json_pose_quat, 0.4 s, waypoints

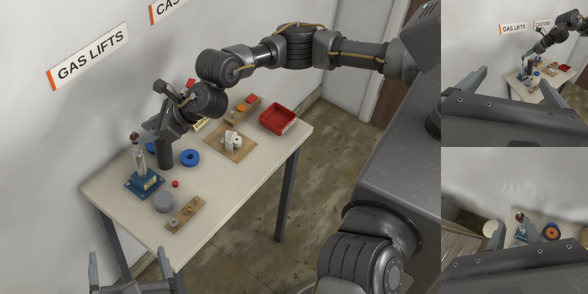R 662 83 247, 69 33 -64, 42 -91 0, 38. L 426 401 368, 75 -64 -20, -67 -70 -26, 110. Camera 64 642 1179, 35 -52 -78, -84 -55 -1
{"right": {"position": [0.662, 0.083, 0.247], "rotation": [0.093, -0.885, -0.195, -0.413], "gripper": 0.038}, "left": {"position": [0.426, 0.401, 0.368], "rotation": [0.138, 0.684, -0.362, 0.618], "gripper": 0.110}}

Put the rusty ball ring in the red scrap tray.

{"right": {"position": [0.686, 0.081, 0.245], "rotation": [0.082, -0.889, -0.180, -0.413]}}
